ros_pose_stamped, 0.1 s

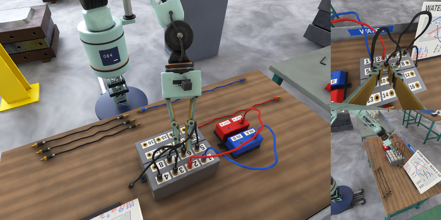R 1041 74 159, 54 -20 -82, -35 -94 0, 16. Base. Camera 1355 -116 721, -63 26 -73, 41 91 -3
pose: {position: {x: 1.0411, y: 0.0738, z: 0.1594}, orientation: {x: 0.938, y: -0.171, z: 0.297, w: 0.052}}
gripper: {position: 0.0163}
base: {forward: 0.0000, left: 0.0000, turn_left: 0.000}

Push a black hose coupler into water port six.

pose: {position: {x: 1.0411, y: 0.0738, z: 0.1514}, orientation: {x: 0.938, y: -0.170, z: 0.297, w: 0.052}}
gripper: {position: 0.0005}
base: {forward: -0.0001, left: -0.0001, turn_left: 0.000}
